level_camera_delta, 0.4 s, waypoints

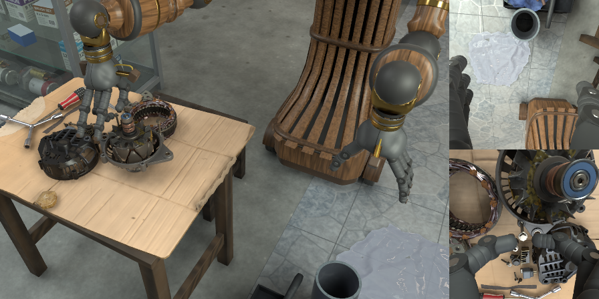R -269 636 816, 7 99 -10, -37 -7 -92, 16, tips 0 -17 129, 23 103 129, 0 16 131, -23 102 129. L 288 665 631, 0 100 0, -88 0 48, 126, tips 0 76 145, 23 -74 147, 0 -74 147, -23 -74 147. Camera 1242, -1 68 74, 100 2 0

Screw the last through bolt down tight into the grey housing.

R500500501500500500490t500505500i500500500m500496500r500500500 L500500500
